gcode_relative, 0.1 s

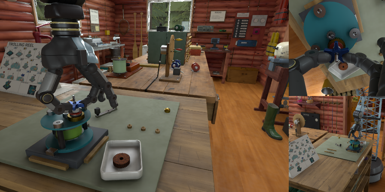R 811 24 1034, 0 0 -100, -49 -87 0, 20, tips 0 -23 158, 30 94 176, 0 20 160, -30 95 177. Camera 551 377 1223, 21 -91 -35, -97 -23 1

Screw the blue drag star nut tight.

G91 G1 X0.0 Y0.0 Z0.0 A0.0 B0.0 C0.0 S5.1
